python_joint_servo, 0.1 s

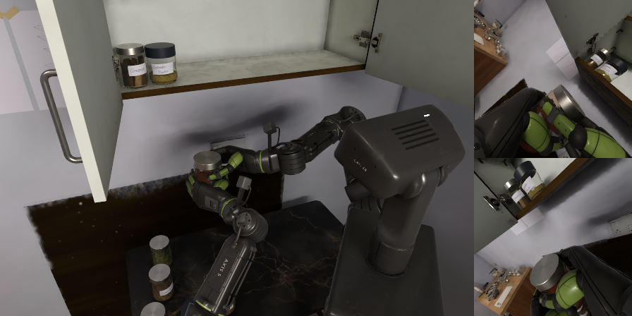R joints 136 64 -111 141 43 -66 165, 465 -158 540, 66 69 -30, 72 -69 -1, 66, tips 16 10 124, 20 90 125, 4 91 125, -13 92 121, -28 88 110. L joints 61 -1 -62 113 -11 -76 141, 475 -182 513, 43 -90 -1, -90 -43 -4, 50, tips 17 -12 123, 20 -79 124, 3 -76 125, -12 -79 122, -29 -96 107. Torso joints 463. Camera 102 461 1000, 35 -78 -51, -91 -41 0
right.servo_j([2.372, 1.112, -1.935, 2.463, 0.754, -1.151, 2.875])
right.gripper.move(0.066)
right.move_thumb(0.016, 0.010, 0.124)
right.move_index(0.020, 0.090, 0.125)
right.move_middle(0.004, 0.091, 0.125)
right.move_ring(-0.013, 0.092, 0.121)
right.move_little(-0.028, 0.088, 0.110)
left.servo_j([1.064, -0.026, -1.080, 1.975, -0.198, -1.318, 2.469])
left.gripper.move(0.050)
left.move_thumb(0.017, -0.012, 0.123)
left.move_index(0.020, -0.079, 0.124)
left.move_middle(0.003, -0.076, 0.125)
left.move_ring(-0.012, -0.079, 0.122)
left.move_little(-0.029, -0.096, 0.107)
torso.move(0.463)

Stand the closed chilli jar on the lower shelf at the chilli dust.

right.servo_j([2.374, 1.117, -1.934, 2.463, 0.762, -1.148, 2.872])
right.gripper.move(0.051)
right.move_thumb(0.016, 0.040, 0.119)
right.move_index(0.021, 0.073, 0.124)
right.move_middle(0.004, 0.080, 0.124)
right.move_ring(-0.012, 0.085, 0.121)
right.move_little(-0.027, 0.088, 0.110)
left.servo_j([1.062, -0.022, -1.078, 1.975, -0.197, -1.312, 2.470])
left.gripper.move(0.035)
left.move_thumb(0.018, -0.047, 0.115)
left.move_index(0.020, -0.061, 0.122)
left.move_middle(0.004, -0.064, 0.122)
left.move_ring(-0.012, -0.074, 0.121)
left.move_little(-0.029, -0.094, 0.107)
